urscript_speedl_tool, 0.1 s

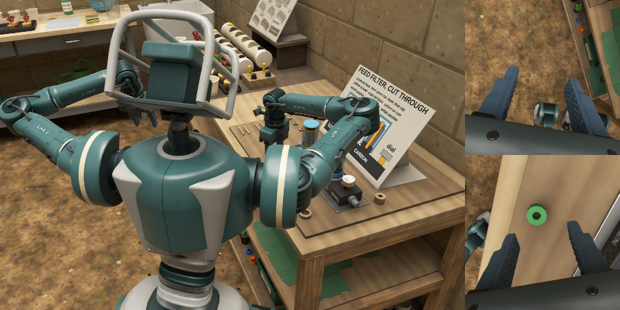R 112 739 1108, 1 100 4, 63 -3 78, 53. L -309 599 1112, 7 94 33, 98 0 -21, 51. Base. Camera 834, -2 55 83, 100 4 0

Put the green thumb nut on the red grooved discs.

speedl(in_tool([0.007, -0.005, 0.011, 0.07, 0.00, -0.15]), a=5) # right
rq_move(131) # right
speedl(in_tool([0.000, 0.000, 0.000, 0.00, 0.00, 0.00]), a=5) # left
rq_move(137) # left
set_base([0.000, 0.000, 0.00])
